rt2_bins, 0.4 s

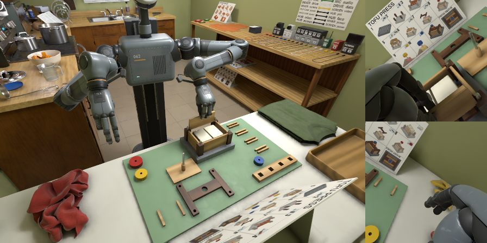R 590 -223 253, 0 0 -100, 100 0 0, 96, tips 16 -12 122, 29 106 123, 6 107 124, -13 40 66. L 492 161 161, 0 0 -100, -99 -15 0, 2, tips 17 -35 124, 24 -54 125, 6 -54 124, -14 -42 56. Camera 1155 -154 672, -76 25 -60, 31 95 0

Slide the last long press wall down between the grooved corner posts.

0 128 128 128 128 128 128 0 128 128 128 128 128 128 128 128 128 128 128 128 127 128 103 128 128 128 255 128 128 128 128 128 128 128 128 128 128 128 128
